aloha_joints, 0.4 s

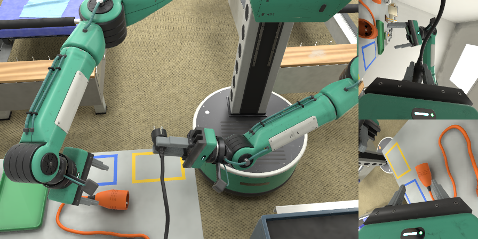R joints 84 49 -93 38 111 -102 -83, 655 -555 99, -26 36 -90, 90 -23 -36, 72. L joints 66 -18 -99 46 49 38 116, 589 -409 162, 11 -95 31, -1 31 95, 23. Torso joints 605. Camera 1024 -370 802, -62 1 -78, 1 100 0
[1.154, -0.308, -1.723, 0.806, 0.854, 0.658, 2.030, 0.21, 1.473, 0.848, -1.625, 0.657, 1.943, -1.777, -1.450, 0.65, 0.605]

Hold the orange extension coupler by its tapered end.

[1.157, -0.305, -1.719, 0.814, 0.855, 0.652, 2.025, 0.00, 1.489, 0.918, -1.687, 0.857, 1.858, -1.580, -1.526, 0.65, 0.603]
